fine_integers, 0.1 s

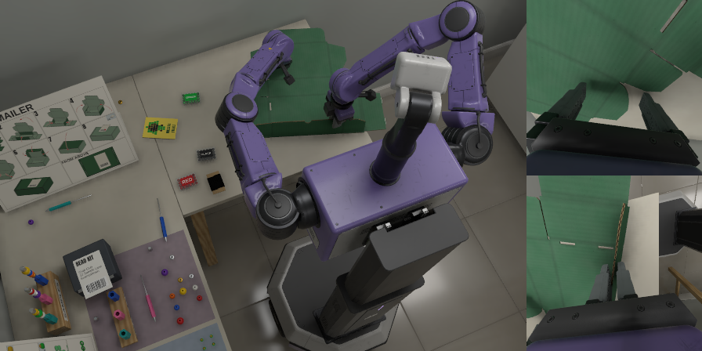R 384 -88 861, 3 0 -100, -100 2 -3, 15. L 649 24 831, 27 0 -96, 0 100 0, 94. Base. Camera -304 433 2321, 37 -15 -91, -37 -93 0
38418,-8767,86099,-21783,22328,-249,1479,64937,2447,83138,48,28717,-50,9400,0,0,0

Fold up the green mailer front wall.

38923,-8730,85963,-21961,21948,-541,0,65096,2539,82998,48,28671,-52,9400,-3,0,-2
